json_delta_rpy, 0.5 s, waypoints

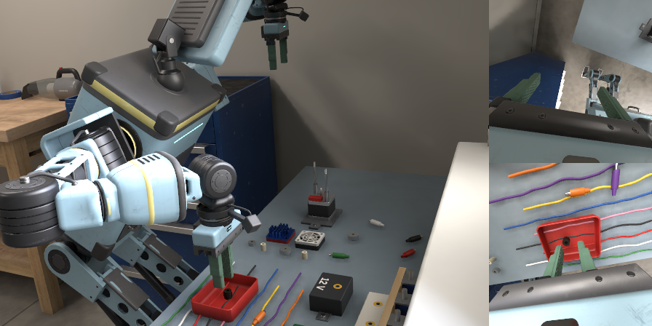R 399 -353 57, 0 0 -100, -10 -100 0, 28. L 309 417 342, 0 0 -100, 0 -100 0, 110. Base. Camera 782 -1174 599, -34 88 -33, 94 33 -9

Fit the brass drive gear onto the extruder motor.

{"right": {"position": {"x": -22.2, "y": -107.5, "z": 7.4}, "rotation": {"roll": 0.3, "pitch": 0.0, "yaw": -0.1}}, "left": {"position": {"x": -0.3, "y": -0.5, "z": 0.3}}, "base": {"forward": 0.0, "left": -0.1, "turn_left": 0.0}}
